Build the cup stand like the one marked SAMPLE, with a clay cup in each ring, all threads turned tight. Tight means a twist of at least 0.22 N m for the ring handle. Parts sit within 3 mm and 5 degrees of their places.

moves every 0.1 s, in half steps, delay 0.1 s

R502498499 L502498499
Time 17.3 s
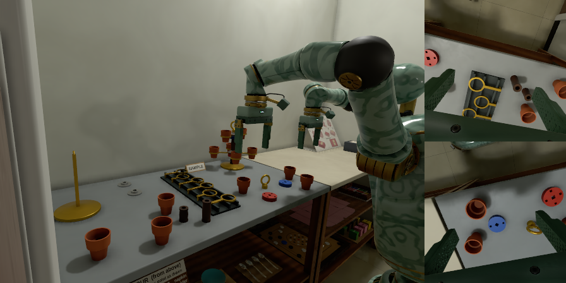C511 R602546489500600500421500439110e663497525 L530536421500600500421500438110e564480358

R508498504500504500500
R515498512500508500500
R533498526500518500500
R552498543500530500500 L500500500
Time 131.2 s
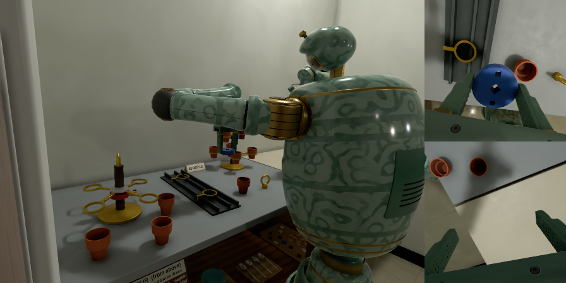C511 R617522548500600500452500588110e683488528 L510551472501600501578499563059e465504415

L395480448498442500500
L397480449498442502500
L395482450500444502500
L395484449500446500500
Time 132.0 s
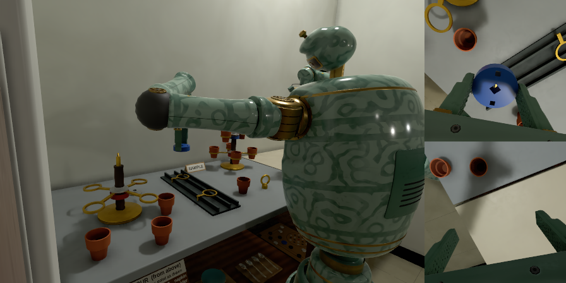C511 R617522548500600500452499588110e683488528 L467545451501600500511500599059e467506380

L395490450500452502500
L395492448500452500500
L397492449500454500500
L403494453500460500500
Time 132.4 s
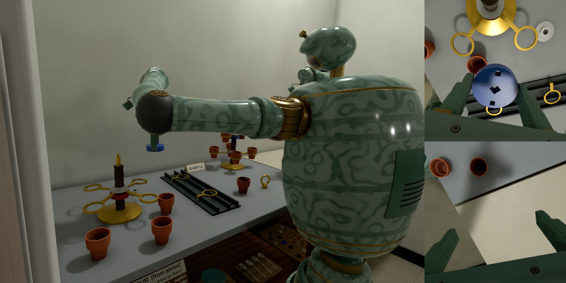C511 R617522548500600500452499588110e683488528 L448544442501600501481500598059e469507376

L418496459500468502500
L439496470500476502500
L462496479500486502500
L483498490498494502500
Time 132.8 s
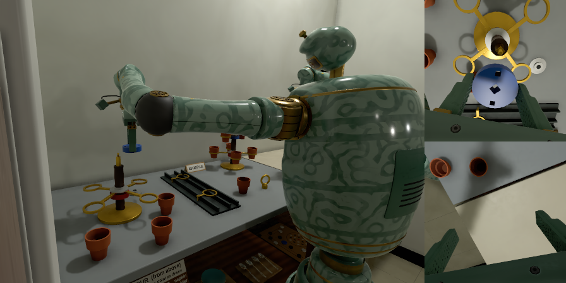C511 R617522548500600500452499588110e683488528 L433543435501600501461499592059e469507375

hold
L500498500
hold
L500498500
L492498497
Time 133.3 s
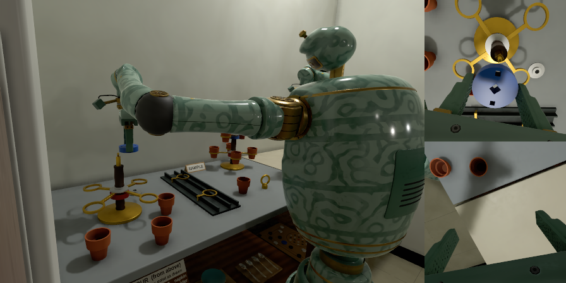C511 R617522548500600500452499588110e683488528 L432543434500600500460500592059e469507375

L483496492500498500500
L477494488
L475494486498500502500
L477496488
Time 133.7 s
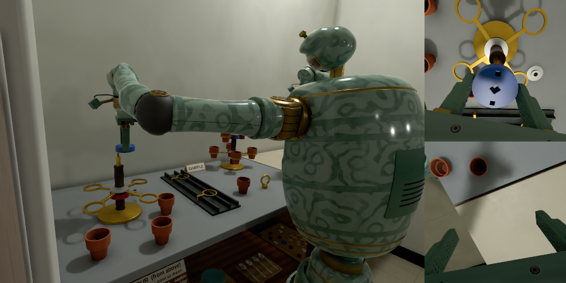C511 R617522548500600500452499588110e683488528 L429543433500600500459500591059e469507376

L481500492498500500500
L487506493
L493512495
L498516498
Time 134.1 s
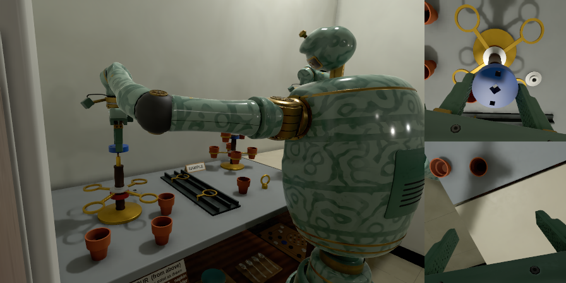C511 R617522548500600500452500588110e683488528 L424543431500600499459501591059e468507377

L500518500
L500520500
L502522500
L502520500
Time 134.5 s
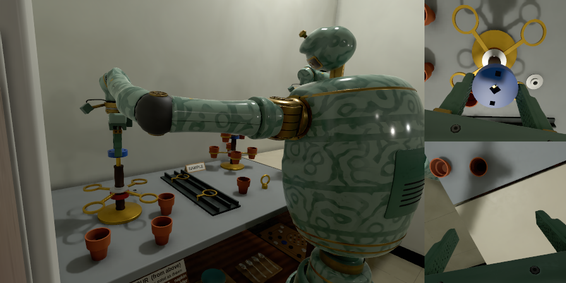C511 R617522548500600500452500588110e683488528 L424548431500600499459501591059e469507376

L500524500
L500522500
L500520500
L500518500
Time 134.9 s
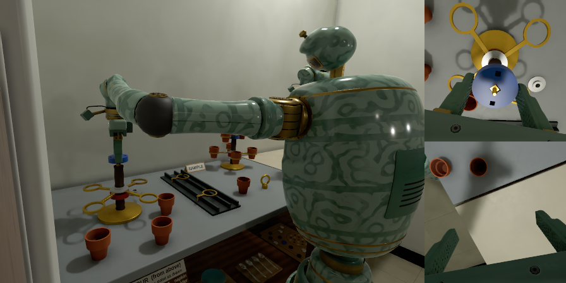C511 R617522548500600500452500588110e683488528 L424552430499600499459501591059e469508375

L500516502
hold
hold
L500500500
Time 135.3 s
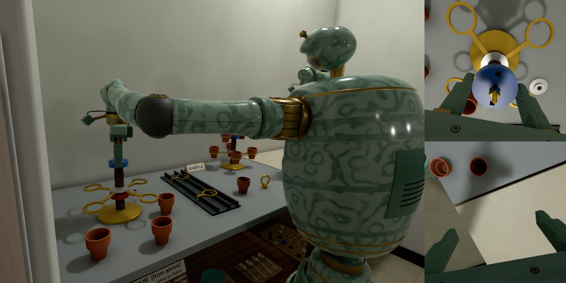C511 R617522548500600500452499588110e683488528 L424555430499600498459501591059e469508375

hold
L500500502500500500515
L500500502
hold
hold
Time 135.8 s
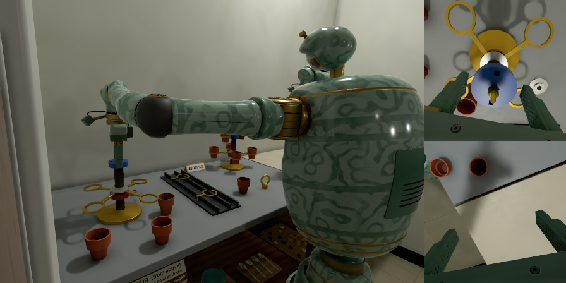C511 R617522548500600500452500588110e683488528 L424555431499600498459501591074e469508375

L502498498
L502488498
L502476500
L510458503500498502500
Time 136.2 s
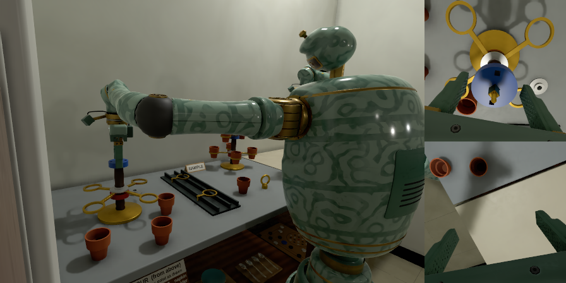C511 R617522548500600500452499588110e683488528 L424554431499600498459501591074e469508375

L525452510
L554480521498496504500
L579516531499494506460
L592540534497492506460
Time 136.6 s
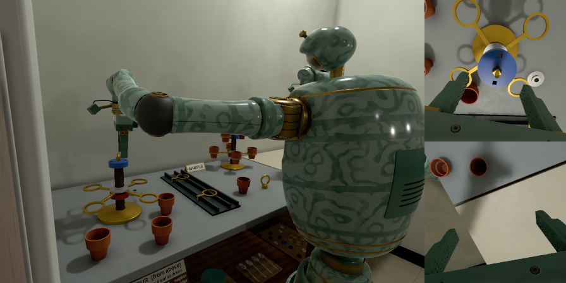C511 R617522548500600500452499588110e683488528 L432548434497600498457501590072e470508373

L594548535496492504473
L594550537498492504500
L594552537499492506500
L594552535497490506500
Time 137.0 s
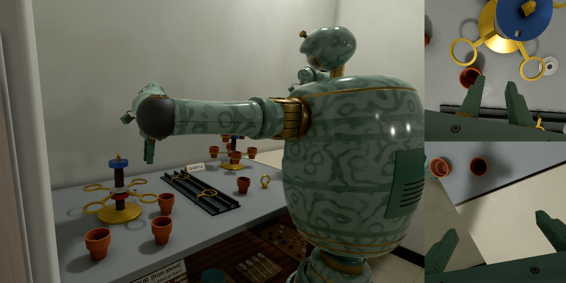C511 R617522548500600500452500588110e683488528 L449556440493600496453500588030e470509373

L594550536496492504500e485504536
L594548535498492504500e484502546
L592548534498492504500e483500558
L592552534496492504500e483506572
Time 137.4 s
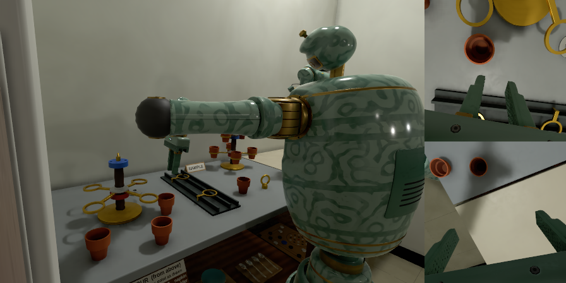C511 R617522548500600500452500588110e683488528 L468567448488599493447500585030e467510380

L588552534496492504500
L575554529498494504500
L558554521498494502500
L535544511
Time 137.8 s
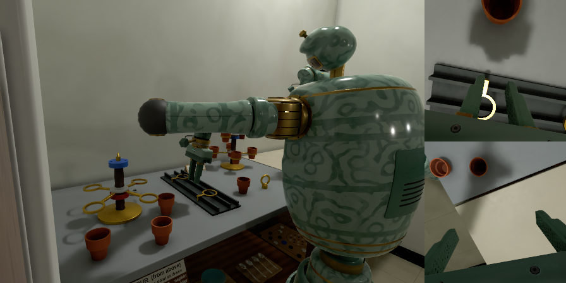C511 R617522548500600500452500588110e683488528 L487579455484598489442500582030e464513399

L514530505500498500500
L504514500
hold
L500500500
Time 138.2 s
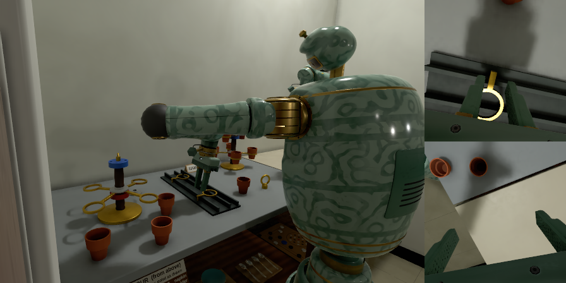C511 R617522548500600500452499588110e683488528 L490585456484598488441500581030e464515402

hold
L500500500500500500494
L502508498
L502516496
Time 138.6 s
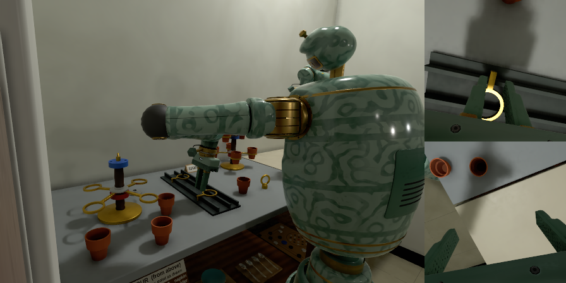C511 R617522548500600500452499588110e683488528 L490586456484598488441500581024e464515402

L502524496500502500500
L502526498
L502522498
L500516500
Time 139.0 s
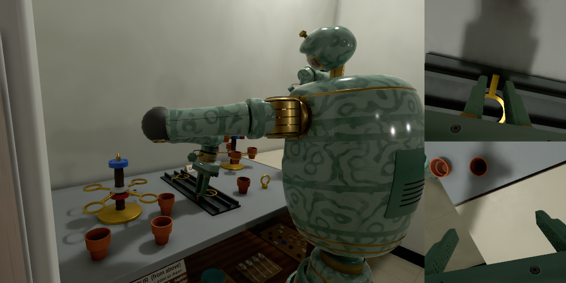C511 R617522548500600500452500588110e683488528 L490591456484598488442500581024e464517402

hold
hold
L500504500500500502476
hold
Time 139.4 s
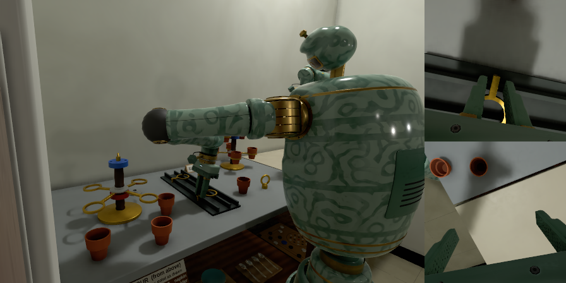C511 R617522548500600500452499588110e683488528 L490591456484598488442500581025e464518402

hold
hold
L498496500
L498484500
L492464497
